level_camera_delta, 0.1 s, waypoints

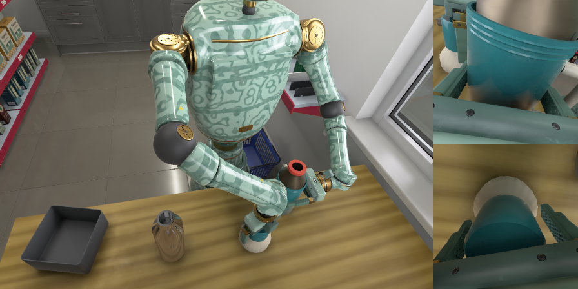R 170 762 336, 0 100 0, 83 0 56, 100. L 273 728 464, -96 18 -19, -19 0 98, 93. Base. Camera 817, 4 73 68, 100 -5 0

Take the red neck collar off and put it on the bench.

R500495500500500500500 L500499500499501499490 B500500500
